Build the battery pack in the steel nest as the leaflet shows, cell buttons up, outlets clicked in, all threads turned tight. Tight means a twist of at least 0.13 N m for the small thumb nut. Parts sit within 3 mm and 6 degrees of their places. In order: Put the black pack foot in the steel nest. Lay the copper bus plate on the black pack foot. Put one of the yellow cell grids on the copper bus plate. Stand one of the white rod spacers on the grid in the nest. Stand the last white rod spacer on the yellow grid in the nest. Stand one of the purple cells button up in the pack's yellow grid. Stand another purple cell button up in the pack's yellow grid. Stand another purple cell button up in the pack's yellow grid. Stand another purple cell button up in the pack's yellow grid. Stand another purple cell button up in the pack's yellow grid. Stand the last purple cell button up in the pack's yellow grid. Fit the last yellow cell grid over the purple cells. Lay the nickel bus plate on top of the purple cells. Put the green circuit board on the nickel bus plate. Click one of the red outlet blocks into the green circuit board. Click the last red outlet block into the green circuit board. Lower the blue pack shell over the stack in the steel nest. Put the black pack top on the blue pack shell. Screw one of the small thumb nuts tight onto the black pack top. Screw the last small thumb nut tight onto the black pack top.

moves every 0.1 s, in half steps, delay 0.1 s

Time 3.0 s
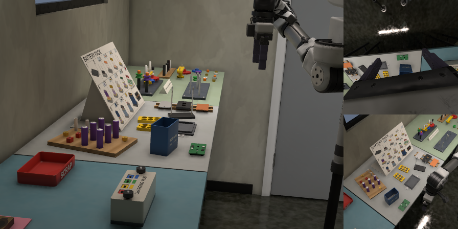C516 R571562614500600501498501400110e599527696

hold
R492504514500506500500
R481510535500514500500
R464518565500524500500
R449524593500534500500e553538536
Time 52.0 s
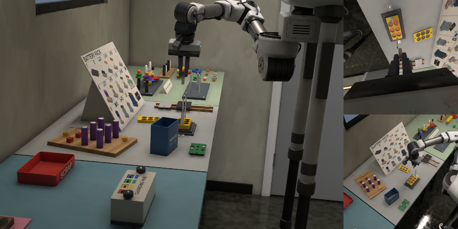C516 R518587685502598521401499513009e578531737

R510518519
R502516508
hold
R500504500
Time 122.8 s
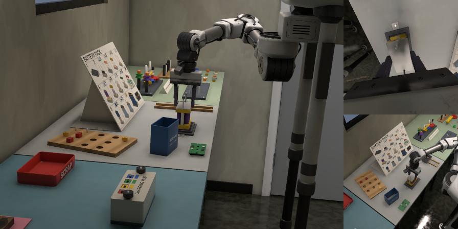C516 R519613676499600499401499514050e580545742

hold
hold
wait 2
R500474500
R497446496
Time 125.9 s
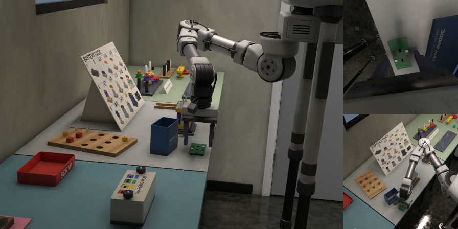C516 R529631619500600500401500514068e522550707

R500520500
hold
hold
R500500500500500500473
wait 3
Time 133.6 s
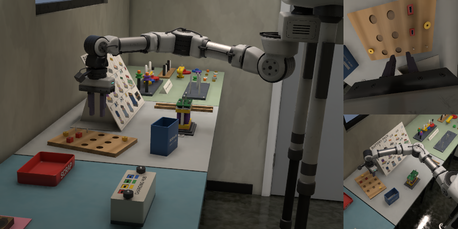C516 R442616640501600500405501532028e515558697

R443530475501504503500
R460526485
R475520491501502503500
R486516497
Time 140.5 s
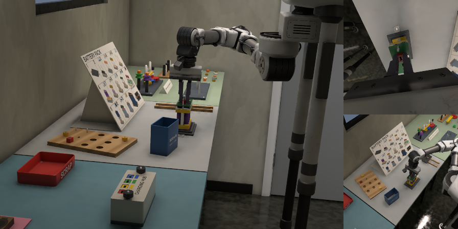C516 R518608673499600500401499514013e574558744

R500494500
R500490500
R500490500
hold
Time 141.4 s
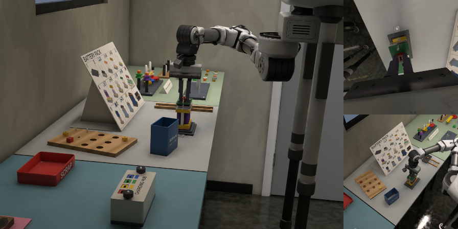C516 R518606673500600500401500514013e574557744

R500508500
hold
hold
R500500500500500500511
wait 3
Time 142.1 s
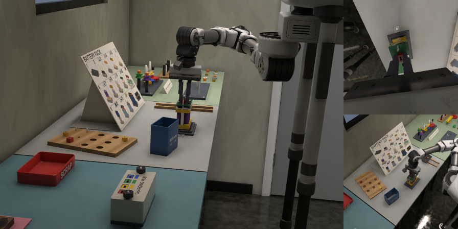C516 R518608673500600500401500514013e574558744

hold
hold
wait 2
R500476500
R495454497
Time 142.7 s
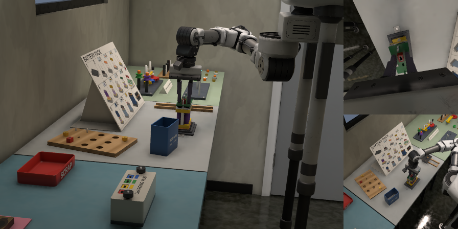C516 R518608673500600500401500514024e574558744

R461450479500502500500
R425464458500504500500
R395486442500508500500
R386506437500508500504
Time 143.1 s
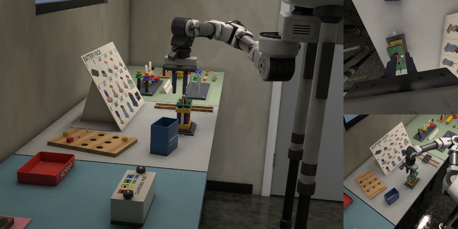C516 R511599669500600500401500516024e565552740

R383518435500508500500
R383524435500508500500
R383528435499508502500
R384530436501508503500
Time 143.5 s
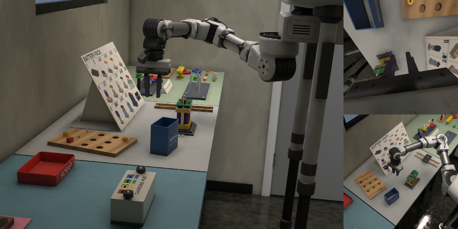C516 R487601656501600500402501521028e542550727

R384532436501508503500
R383534435499508502500
R382536437499508502500
R383538438500508500500
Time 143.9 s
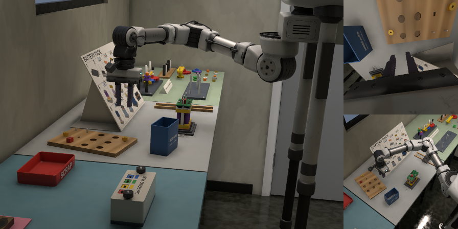C516 R464607642501600500404501527028e523553710

R385540439501508503500
R390542439501508503500
R399540447501506503500
R415538455499506502500
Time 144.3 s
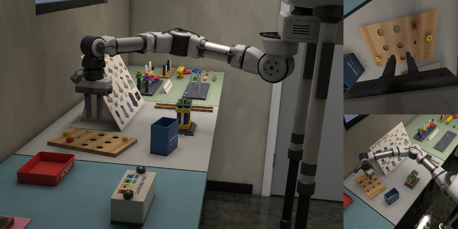C516 R441615630501600500405501532028e510558687

R438532468
R457526479
R474520490501502503500
R485516494
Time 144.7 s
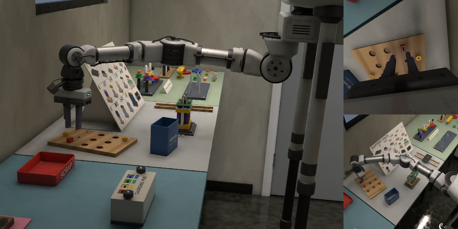C516 R427621622501600499406501535028e505563667

hold
hold
R499500502
hold
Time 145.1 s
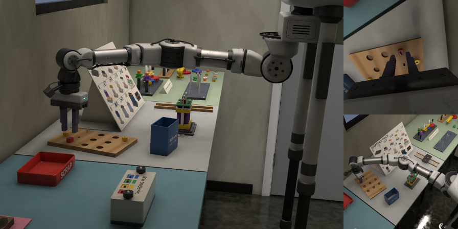C516 R425623621500600500406500535028e505564664

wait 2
R500518500
R499534502
R499540502
R499532502
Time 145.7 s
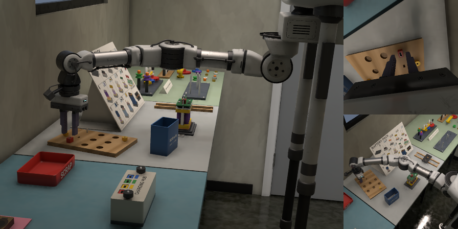C516 R425627622500600500406500535028e505566664

R500520500
hold
R500500500
R502498501500500500479
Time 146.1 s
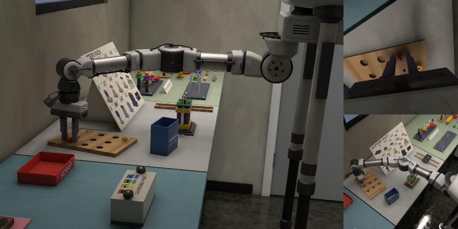C516 R425631622500600500406500535028e505568664

hold
R500500500
hold
hold
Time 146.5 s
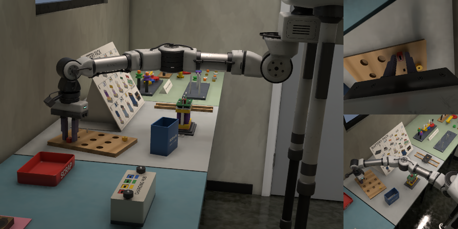C516 R425631622500600500406500535017e505568665

hold
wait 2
R502478501
R509456505
R536438522500498500500
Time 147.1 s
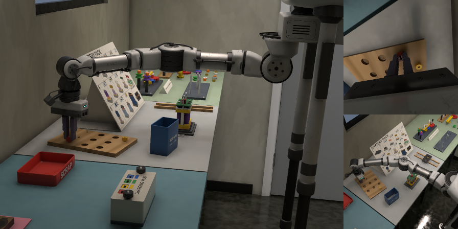C516 R425628622500600500406500535013e505567665

R567438544501496498500
R591442559501494498500
R600452562499494497500
R606458565499492497500e554478621
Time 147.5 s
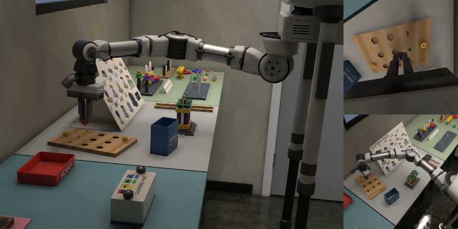C516 R439616631499600500405499532013e509559683

R606462568499492497500
R606464568501492498500
R607466566501494498500
R609470567501494498500
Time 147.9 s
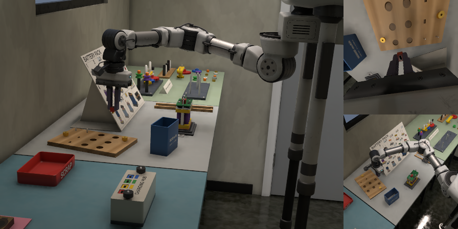C516 R461608644499600500404499527013e521554707

R609472567499492497500
R608472569499492497500
R608474569499492497500
R609478567501492498500
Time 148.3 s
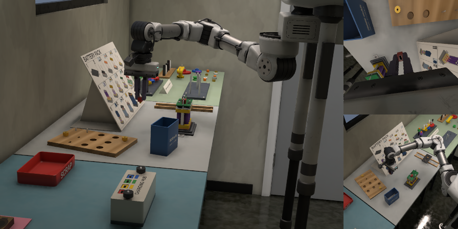C516 R483603658499600500403499523013e538551725

R609480567501492498500
R610484570501494498500
R606488568498494499500
R595496559498494499500
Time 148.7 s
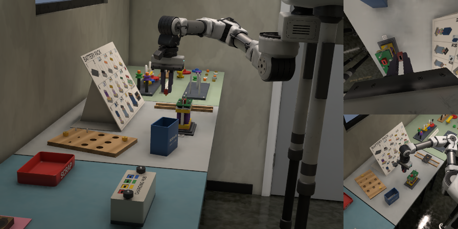C516 R505599672499600501402499518013e561550738

R577504547499494497500
R553514532501496498500
R531520519
R513522509
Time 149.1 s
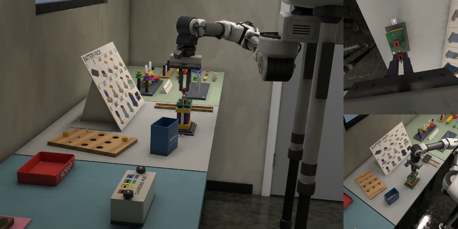C516 R519600680500600500401500514013e580553744

R504518505
hold
hold
hold
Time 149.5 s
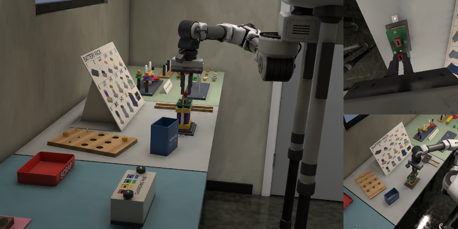C516 R520603681500600500401500514013e583555745

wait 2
R498508499
R498516499
R498518499498498499500
R497516501
R499514502500500500500
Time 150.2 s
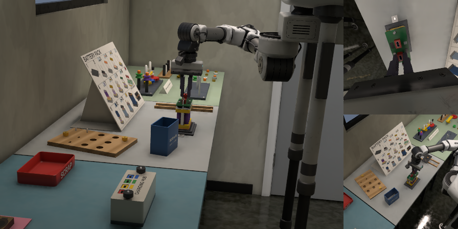C516 R520605681500600500401500514013e583557745

R500510500
R500506500
R500502500
hold
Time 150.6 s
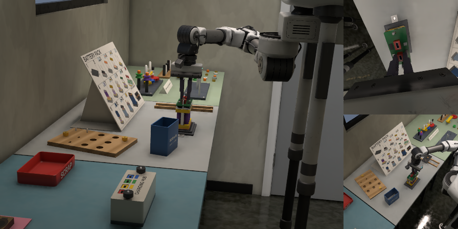C516 R520608681500600500401500514013e582558745

hold
R500508500
R500514500
R500518500
R500522500e499516502
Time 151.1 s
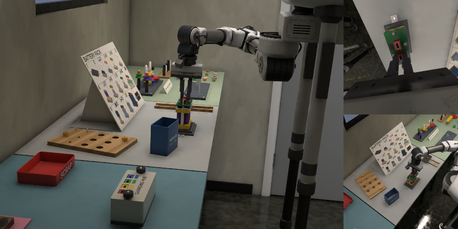C516 R520608681500600500401500514013e583558745

Re499516502
R500518500
R500510500
R500502500
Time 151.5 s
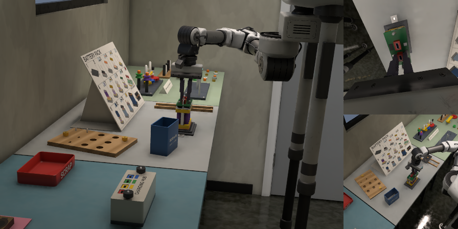C516 R520608681499600499401500514013e582559745

R500496500
R500490500
R500490500
hold
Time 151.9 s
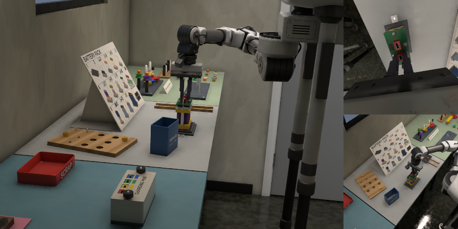C516 R520607681500600500401500514013e582558745

hold
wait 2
R500504500
R500510500
hold
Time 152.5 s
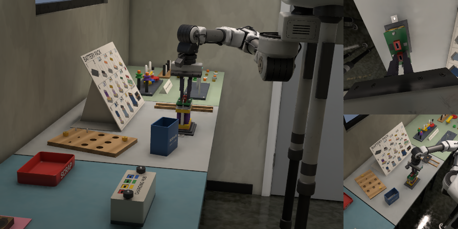C516 R520607681500600500401500514013e582558745

hold
hold
R500500500500500500511
hold
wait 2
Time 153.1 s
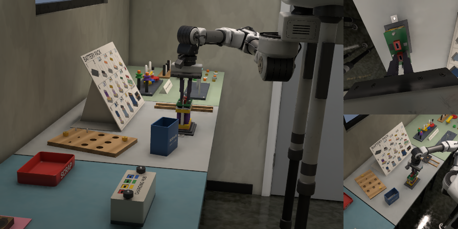C516 R520608681500600500401500514013e582559745

hold
hold
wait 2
R500476500
R499454493
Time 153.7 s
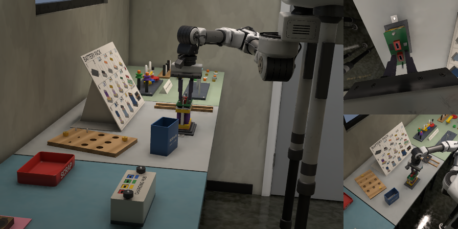C516 R520608681500600500401500514024e582559745

R488446459500504500500
R476458418500508500500
R465476389500510500500
R465494378500512500540
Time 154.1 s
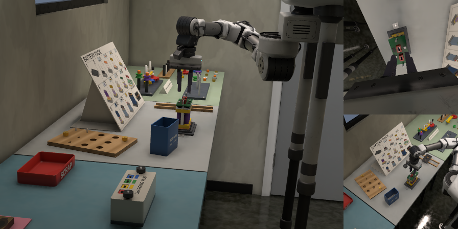C516 R517598673500600500401500517024e574551743

R465506373500512500540
R462512374500512500540
R462516374498512499540
R463520377498512499540
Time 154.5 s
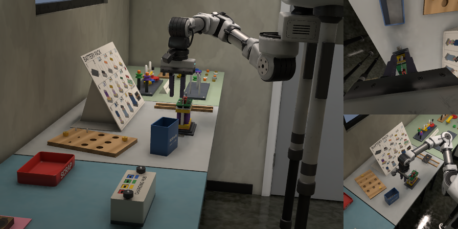C516 R510599648500600501403500525026e548543729

R469522391499510502537
R474522410499510502500
R481520435
R486518456500504500500
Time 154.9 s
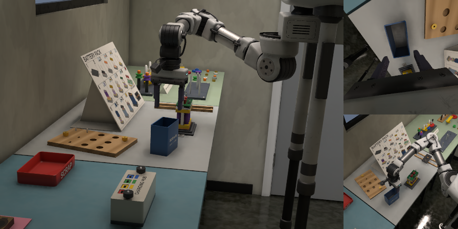C516 R503603625500600500405500532075e529540712

R491516475
R494514485499502502500
hold
hold
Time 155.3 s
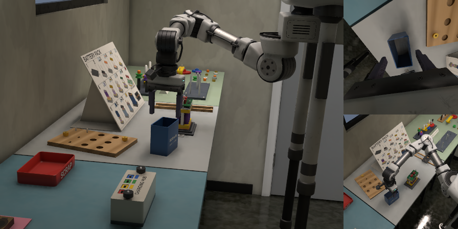C516 R501606619500600500406500534078e524541706

hold
hold
hold
R500522500
R500544500e489530499
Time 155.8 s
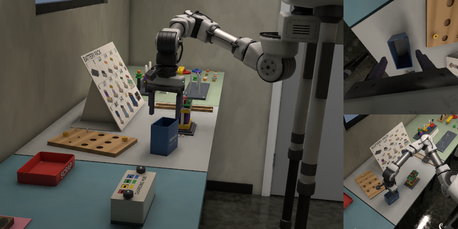C516 R501606619500600500406500534078e524541706

R500554500e489530499
R500548500e493524501
R500528500
R500510500
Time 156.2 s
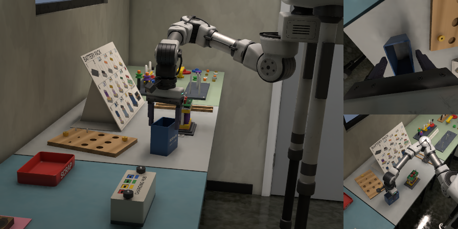C516 R501617619500600500406500534078e522546706

hold
R500500500501502498477
hold
R500500500500500500500
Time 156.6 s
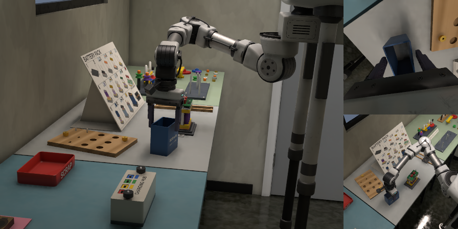C516 R501617619500600500406500535078e522547705

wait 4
R500500500500500500495
hold
hold
R501474503
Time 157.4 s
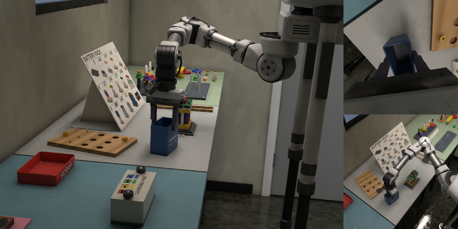C516 R501617619500600500406500535058e522547705

R502444505
R507410524500498500500
R515392547500494500500
R525392575500492500500
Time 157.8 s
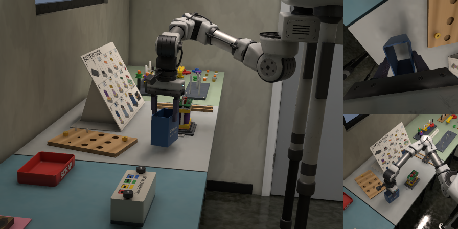C516 R501607620500600500406500534058e525542707

R531406593500490500500
R534422608501488498500
R538434617501486498500
R539448624501486498500
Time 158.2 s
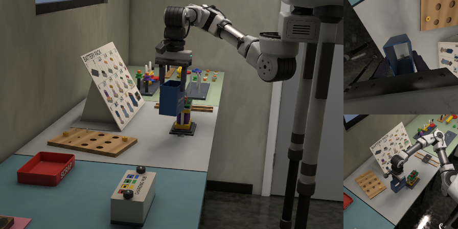C516 R507587638500600500404500528058e541537722

R541458625500486500500
R537472619501488498500e615510557
R534486603501488498500e611502543
R524500577503492499500e587494525
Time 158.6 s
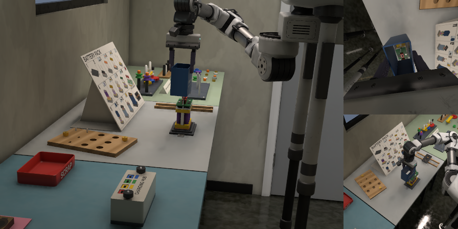C516 R515578663500600499402500518058e563541736

R516512550502494501500e565494515
R507518524e536494506
R502516508e514500503
R500510500
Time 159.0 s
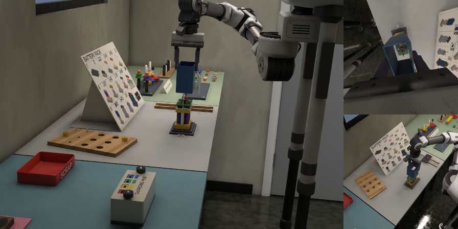C516 R519579674500600500401500514058e578540740

hold
R500500500
hold
hold
R499524502
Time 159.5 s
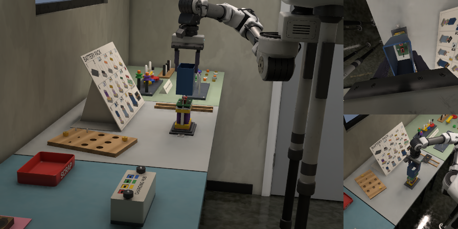C516 R519581674500600500401500514058e578540741

R497554501
R497584501498500499500
R498600499
R500604500
